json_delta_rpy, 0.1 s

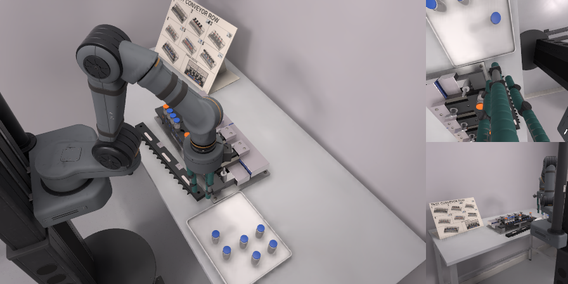R 403 -174 944, 0 1 -100, -79 -62 0, 36. Base. Camera 209 -660 1746, 27 60 -75, 92 -40 1

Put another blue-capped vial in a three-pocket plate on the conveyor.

{"arm": {"position": {"x": -1.6, "y": -24.6, "z": -7.1}}}
